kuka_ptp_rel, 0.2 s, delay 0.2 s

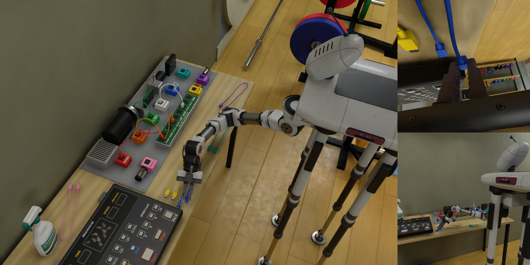R joints 16 61 -78 110 79 -68 161, 567 433 902, -18 66 -73, -97 -26 0, 13. Torso joints 647. Base. Camera 209 1309 2415, 23 -62 -75, -92 -39 4

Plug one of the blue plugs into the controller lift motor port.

PTP_REL {A1 1.11, A2 5.23, A3 0.66, A4 -3.09, A5 5.13, A6 -7.82, A7 -7.96}
GRIP(0.0)
